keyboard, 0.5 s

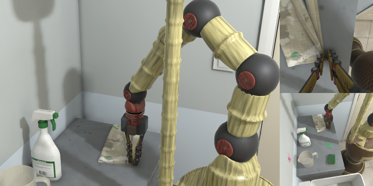R -4 935 1383, 0 100 0, 97 0 -25, 14. Camera 960, 1 43 90, 100 -2 0

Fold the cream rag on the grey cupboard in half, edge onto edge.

> a2 r24 w5 q1 z19
